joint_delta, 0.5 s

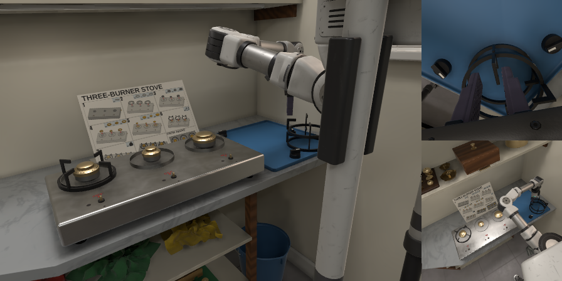R joints -19 105 96 101 76 82 -130, 674 -267 964, -1 1 -100, 76 -65 -1, 26. Torso joints 663. Base. Camera -146 518 1269, 83 -44 -35, -48 -87 -6

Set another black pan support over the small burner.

R509486518499520482497500 B500500500
